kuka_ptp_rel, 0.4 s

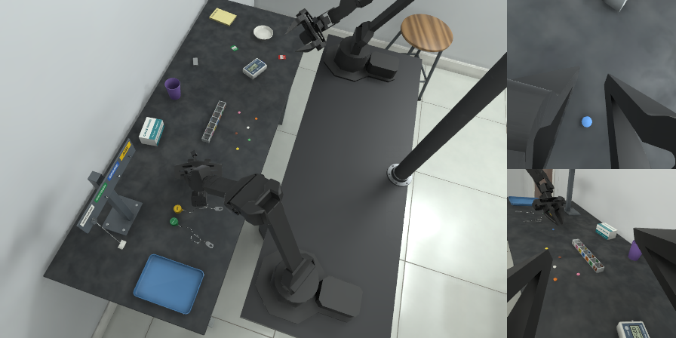R joints 7 -28 165 119 60 11, 289 -287 240, 55 83 -8, 76 -47 45, 66. L joints 24 27 111 72 31 74, 464 183 45, 22 -63 -75, -94 -35 1, 22. Camera 179 661 1073, 9 -45 -89, -95 -31 6

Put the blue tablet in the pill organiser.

L: PTP_REL {A1 -3.06, A2 -4.05, A3 9.56, A4 9.11, A5 -0.61, A6 -11.53}
